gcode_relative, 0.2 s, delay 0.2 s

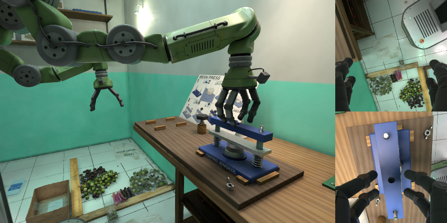R 494 -587 158, 2 -3 -100, -95 32 -3, 45, tips 19 -30 146, 18 31 146, -18 31 146, -18 -30 146. L 383 59 113, 3 -15 -99, -85 52 -11, 126, tips 18 74 147, 18 -74 147, -18 -74 147, -18 74 147. Base. Camera -7 -824 304, 66 71 -23, 73 -68 0

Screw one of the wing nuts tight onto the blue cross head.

T1 G91 G1 X8.7 Y20.6 Z9.4 A-1.0 B-9.9 C-19.8 S44.7
T2 G91 G1 X-0.1 Y0.3 Z0.0
